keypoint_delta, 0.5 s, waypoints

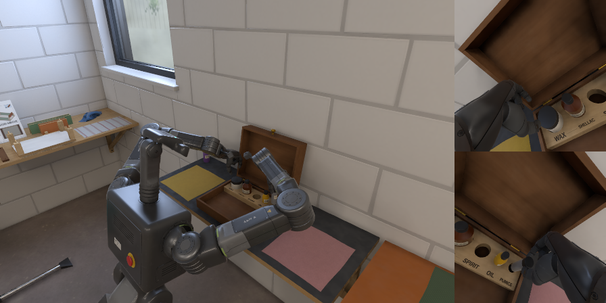R 187 727 1051, 0 100 0, 72 0 70, 11, tips 15 27 124, 16 61 125, 7 45 64, -10 42 56, -22 42 51. L 17 727 1227, 12 98 12, -70 17 -69, 29, tips 15 -17 124, 15 -78 126, 7 -44 74, -10 -40 65, -21 -39 59. Base. Camera 861, -1 46 89, 100 3 0

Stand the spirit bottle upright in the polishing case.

R500510500507499509492499494t502519495i502484494m500500500r500500500l500500500 L450490612499498500479507481t501489499i501513499m500500498r500500499l500499500 B500500500
